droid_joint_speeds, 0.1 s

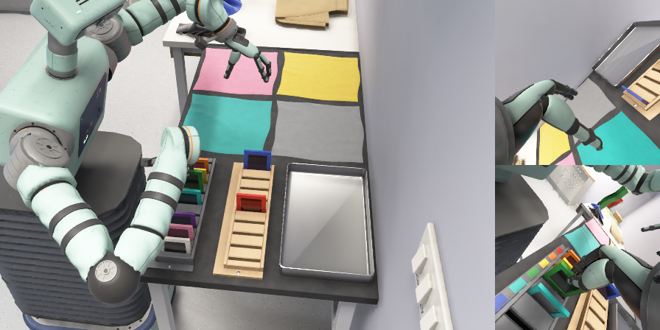R joints 70 62 -38 131 123 -84 10, 382 -81 103, 0 3 -100, -8 100 3, 0, tips 13 33 104, 18 46 105, 4 45 105. L joints 109 69 -57 122 117 -116 116, 500 137 233, 0 0 -100, -100 0 0, 81, tips 13 10 103, 18 -89 104, 3 -90 105. Torso joints 137. Base. Camera 628 -935 973, -8 71 -70, 99 11 0

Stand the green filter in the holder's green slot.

[-0.11, 0.01, 0.03, 0.07, -0.15, 0.09, 0.01, 1.00, 0.000, 0.000, 0.000, 0.000, 0.000, 0.000, 0.000, 0.000, 0.000, 0.00, 0.00, 0.00, 0.00, 0.00, 0.00, 0.00, 0.00, 0.000, 0.000, 0.000, 0.000, 0.000, 0.000, 0.000, 0.000, 0.000, 0.000, 0.000, 0.000, 0.00]
